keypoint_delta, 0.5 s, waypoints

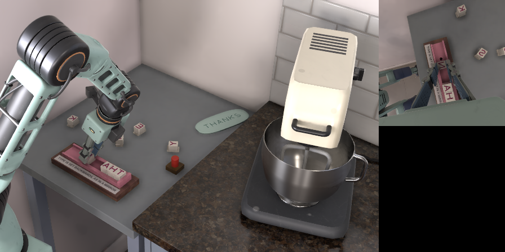R -229 994 1163, -35 90 26, 60 0 80, 25. Base. Camera 1903, 2 61 79, 100 -3 0

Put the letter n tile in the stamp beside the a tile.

R531500476507500507496500491 B500500500
